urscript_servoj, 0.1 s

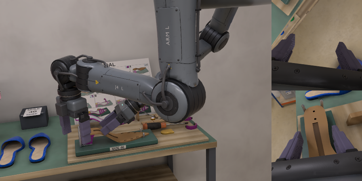R joints 31 26 -86 81 9 -17 -134, 469 43 90, 57 61 -55, 73 -68 -1, 66. L joints -7 -1 -1 109 13 -100 71, 395 240 152, 4 -5 -100, -99 13 -5, 94. Torso joints 664. Base. Camera -291 793 504, 60 -76 -25, -79 -61 -7
servoj([0.5348, 0.4451, -1.5026, 1.4190, 0.1528, -0.2882, -2.3351]) # right
rq_move(75) # right
servoj([-0.1258, -0.0132, -0.0251, 1.9035, 0.2275, -1.7393, 1.2434]) # left
rq_move(0) # left
set_torso([0.664])
set_base([0.000, 0.000, 0.0000])

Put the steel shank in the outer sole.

servoj([0.5502, 0.5011, -1.4918, 1.5409, 0.1311, -0.3563, -2.3278]) # right
set_base([0.000, 0.000, -0.0001])
